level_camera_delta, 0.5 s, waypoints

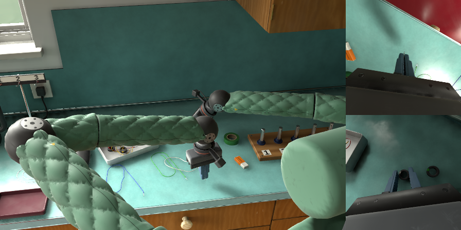R 47 872 1217, -60 74 30, 46 1 89, 28. L 94 854 891, 4 100 8, -94 6 -33, 2. Camera 889, -1 56 83, 100 2 0

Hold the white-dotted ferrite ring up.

R502489499501500501473 L526519496477491498498
